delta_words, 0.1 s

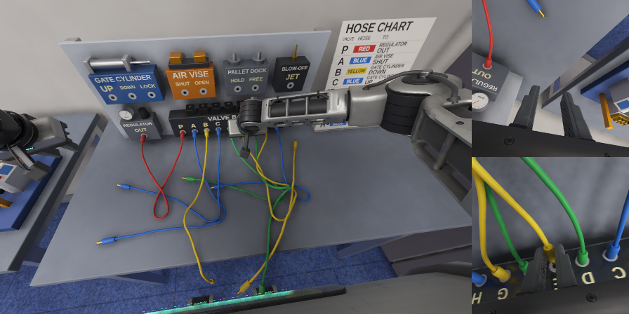R 27 452 453, -6 85 52, -99 0 -12, 13. L -427 335 285, -22 87 44, -89 0 -45, 30. Base. Head -7 52. Camera 513, 0 79 62, 100 0 0

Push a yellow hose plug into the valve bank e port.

R up 1 tipaway 0 close 13 L right 0 E500499
